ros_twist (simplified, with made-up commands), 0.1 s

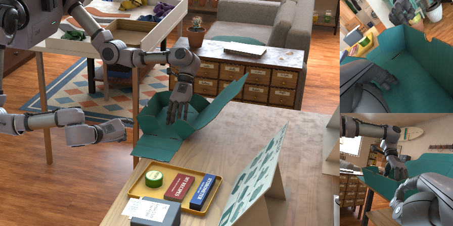R 445 -171 856, 5 66 -75, 70 51 50, 0, tips 33 78 95, 26 110 121, 5 40 64, -11 38 59, -27 36 54. L 596 38 855, -2 -3 -100, 3 100 -3, 96, tips 15 12 122, 26 -105 124, 5 -106 125, -16 -106 121, -39 -101 104. Base. Camera 1059 -1665 1781, -24 85 -46, 96 29 2

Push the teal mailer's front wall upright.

right_twist: {linear: {x: 0.006, y: 0.135, z: -0.025}, angular: {x: 0.06, y: -0.06, z: 0.04}}
right_gripper: {position: 0.000}
right_thumb: {thumb_x: 0.000, thumb_y: 0.000, thumb_z: 0.000}
right_index: {index_x: 0.000, index_y: 0.000, index_z: 0.000}
right_middle: {middle_x: 0.000, middle_y: 0.000, middle_z: 0.000}
right_ring: {ring_x: 0.000, ring_y: 0.000, ring_z: 0.000}
right_little: {little_x: 0.000, little_y: 0.000, little_z: 0.000}
left_twist: {linear: {x: 0.000, y: 0.000, z: 0.000}, angular: {x: 0.00, y: 0.00, z: 0.00}}
left_gripper: {position: 0.087}
left_thumb: {thumb_x: 0.000, thumb_y: 0.000, thumb_z: 0.000}
left_index: {index_x: 0.000, index_y: 0.000, index_z: 0.000}
left_middle: {middle_x: 0.000, middle_y: 0.000, middle_z: 0.000}
left_ring: {ring_x: 0.000, ring_y: 0.000, ring_z: 0.000}
left_little: {little_x: 0.000, little_y: 0.000, little_z: 0.000}
cmd_vel: {linear: {x: 0.000, y: 0.000}, angular: {z: 0.00}}
